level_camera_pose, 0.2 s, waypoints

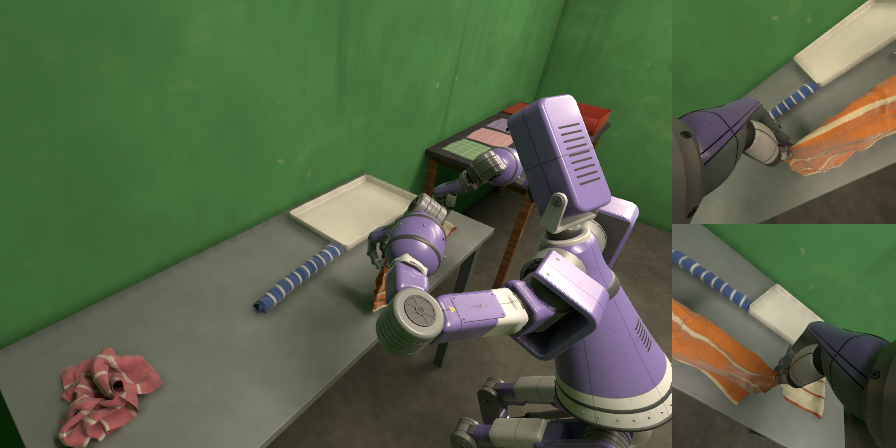R 363 665 1058, 4 100 -3, -76 5 65, 0, tips 14 40 125, 21 51 126, 3 49 125, -13 47 122. L 160 665 823, 4 100 -3, 76 -5 -65, 0, tips 14 -39 124, 22 -48 125, 3 -48 124, -13 -47 121. Base. Camera 1702, 3 56 83, 100 -5 0
R591666515504600497424505565000t500500500i500500500m500500500r500500500 L540666456504600497576495435000t500500500i500500500m500500500r500500500 B500500500

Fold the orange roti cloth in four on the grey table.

R591667515504600497424505565000t505535482i498479490m501492495 L540667456t506468484i496520490m502508496r500499500
